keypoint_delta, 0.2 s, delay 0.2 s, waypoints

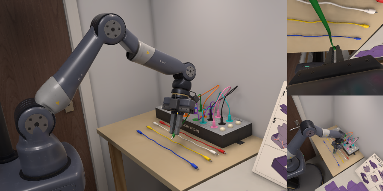R 62 470 1024, -27 87 -41, 82 -1 -57, 10. Base. Camera 554, -3 30 95, 99 11 0

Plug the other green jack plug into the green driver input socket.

R483425479562530577546530587 B500500500
